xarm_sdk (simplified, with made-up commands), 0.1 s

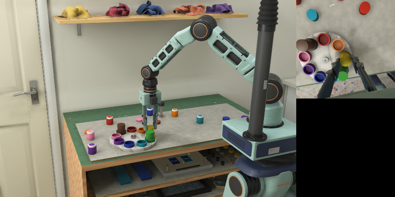R 439 360 942, 1 0 -100, 8 -100 0, 40. Base. Camera -1017 913 1607, 89 -33 -32, -35 -94 0
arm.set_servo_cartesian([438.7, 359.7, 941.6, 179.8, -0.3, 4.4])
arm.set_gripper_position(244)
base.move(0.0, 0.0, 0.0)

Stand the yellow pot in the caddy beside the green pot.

arm.set_servo_cartesian([438.7, 360.0, 940.9, 179.6, -0.4, 4.3])
arm.set_gripper_position(157)
base.move(-0.1, 0.0, 0.0)
